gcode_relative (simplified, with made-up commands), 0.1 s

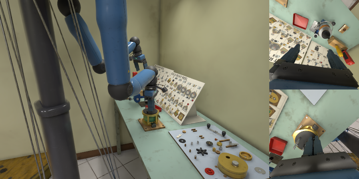R 391 -78 129, 0 -1 -100, -88 -47 0, 8. L 575 216 303, 29 0 -96, 0 100 0, 94. Base. Camera -227 -725 527, 58 76 -30, 79 -62 -3

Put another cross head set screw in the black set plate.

T1 G91 G1 X0.4 Y0.4 Z-1.5 A0.0 B0.0 C0.0 S6.2
